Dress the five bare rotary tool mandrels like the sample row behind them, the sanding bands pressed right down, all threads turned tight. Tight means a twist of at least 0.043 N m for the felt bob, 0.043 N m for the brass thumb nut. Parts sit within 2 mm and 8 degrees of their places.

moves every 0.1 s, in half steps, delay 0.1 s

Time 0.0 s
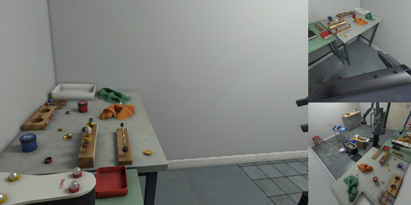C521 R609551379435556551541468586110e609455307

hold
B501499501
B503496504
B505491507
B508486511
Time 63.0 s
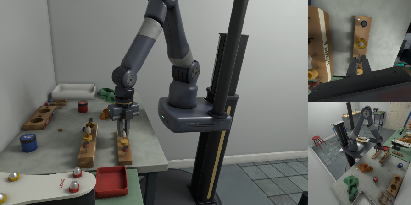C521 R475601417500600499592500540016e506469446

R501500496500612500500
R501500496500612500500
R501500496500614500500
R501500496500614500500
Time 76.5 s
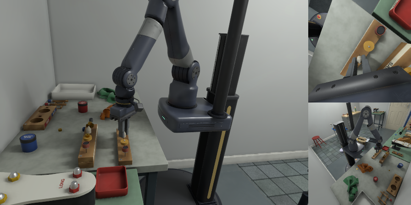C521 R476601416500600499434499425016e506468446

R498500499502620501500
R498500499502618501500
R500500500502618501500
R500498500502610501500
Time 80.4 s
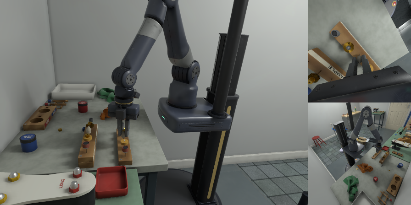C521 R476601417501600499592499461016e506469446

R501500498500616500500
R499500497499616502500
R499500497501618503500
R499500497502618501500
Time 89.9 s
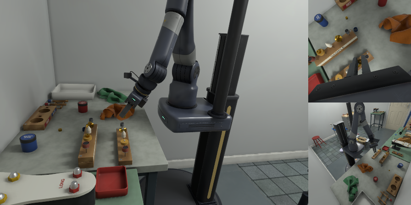C521 R474587427447584505508500600013e524460452

R545510403498462499500
R538514418500468500500
R531516434500476500500
R522518455500486500500
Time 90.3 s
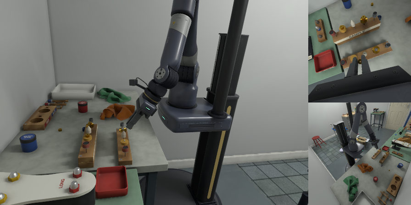C521 R482589409447584492484500599013e527462444

R514520475498492499500
R507514490
hold
hold
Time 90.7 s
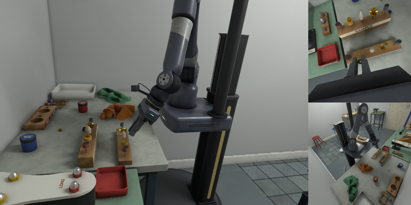C521 R484592406448584489481501598013e527464441

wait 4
R493502496
R481506494502500501500
R473508492503500499500
R473508492
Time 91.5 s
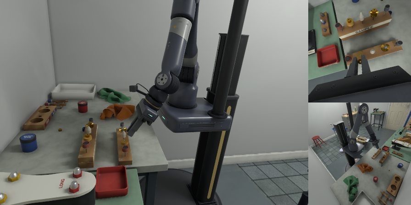C521 R481593405448585490481500598013e524465440

R481510494
R489512496
R494512498
R499512497
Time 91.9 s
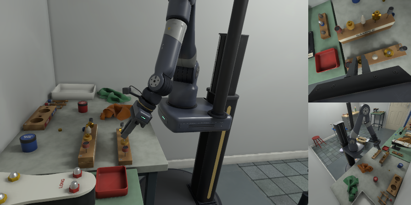C521 R476595405448585490481500598013e521467438

R503510499
R504510499
hold
R503504499
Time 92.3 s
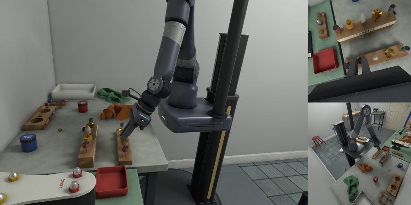C521 R476597405448585490481500598013e521468436

hold
hold
hold
R501500496500500500513
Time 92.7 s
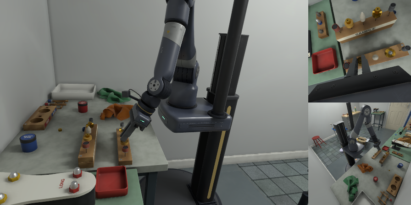C521 R476597405448585490481500598013e520468436

hold
R503500499
hold
R503500499503498499500
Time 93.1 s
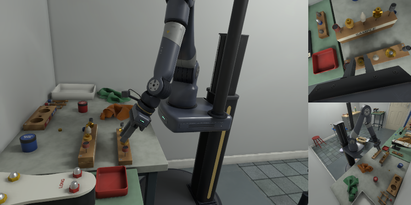C521 R476597404448585490481500598026e520468436

R503500499504494493500
R504500501507490485500
R504500501509486478500
R504498499510482474500
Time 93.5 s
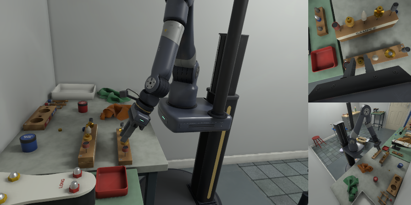C521 R477597405456589491475498597026e519467439

R505500497510480474500
R507502498511480472500
R508504500513480471500
R509504499511480470500
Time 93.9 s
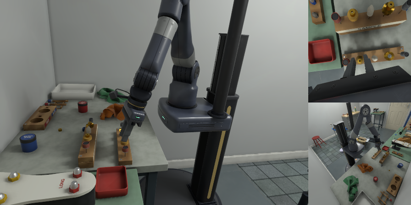C521 R477597405476597493462497592026e515467442

R507506498511480472500
R507504498510482476500
R507504498506486481500
R504504499504492487500
